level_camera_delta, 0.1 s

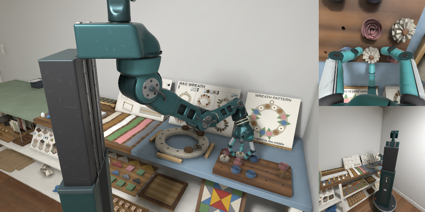R 405 628 917, 0 100 0, -57 0 83, 51, tips 0 -34 152, 29 17 152, -30 17 152. Base. Camera 1535, 0 38 93, 100 0 0

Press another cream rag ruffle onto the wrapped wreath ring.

R500501500500500500486t500510500i496498500m508495500
